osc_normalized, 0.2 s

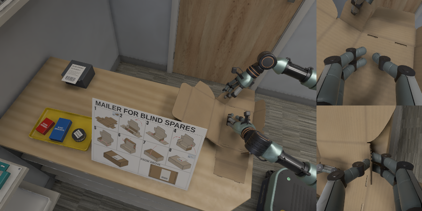R 756 -98 53, 40 50 -77, 33 -86 -38, 0, tips 0 -5 142, 12 10 145, -12 9 145. L 681 -15 25, 36 -72 -59, -90 -43 -3, 10, tips 0 14 145, 12 -13 146, -12 -12 145. Base. Camera 806 591 905, 22 -49 -84, -90 -43 1

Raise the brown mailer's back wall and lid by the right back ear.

[-0.055, -0.009, 0.006, -0.011, -0.117, 0.045, 1.00, 0.000, 0.000, 0.000, 0.000, 0.000, 0.000, 0.000, 0.000, 0.000, -0.003, 0.001, -0.007, 0.000, 0.000, 0.000, 0.64, 0.000, 0.000, 0.000, 0.000, 0.000, 0.000, 0.000, 0.000, 0.000, 0.000, 0.000, 0.000]
